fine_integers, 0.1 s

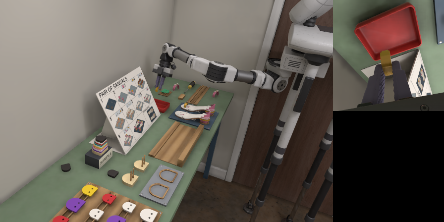R 852 124 133, 6 31 -95, -99 16 -1, 14. Base. Camera 308 1489 761, 29 -83 -47, -92 -38 11
85169,12372,13256,-18651,21879,2943,1352,0,0,0

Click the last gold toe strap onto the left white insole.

80768,13218,13357,-19163,21609,3021,785,4,18,1
